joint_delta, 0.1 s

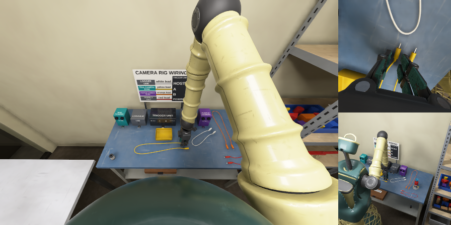R joints 125 -11 7 122 -135 2 -127, 559 -105 31, -1 2 -100, -99 -10 0, 26. Torso joints 731. Base. Camera 132 0 781, 70 0 -72, 0 -100 0

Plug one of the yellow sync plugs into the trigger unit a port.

R484507503494499486497499
